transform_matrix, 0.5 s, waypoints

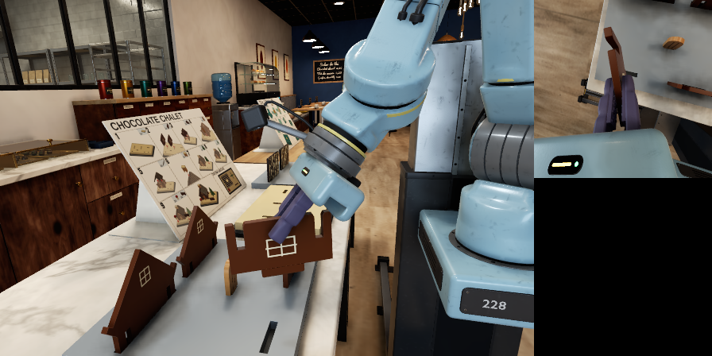R 350 -338 982, 25 -56 -79, -91 -41 0, 7. Base. Camera 672 -252 1132, -92 -28 -27, -28 96 -5
matrix: 0.325 -0.911 0.253 0.350 -0.715 -0.412 -0.565 -0.338 0.619 0.003 -0.785 0.982; gripper: 0.007
base: 0.000 0.000 0.000

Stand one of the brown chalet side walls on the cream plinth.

matrix: 0.261 -0.940 0.222 0.350 -0.708 -0.342 -0.618 -0.336 0.656 0.004 -0.754 0.987; gripper: 0.008
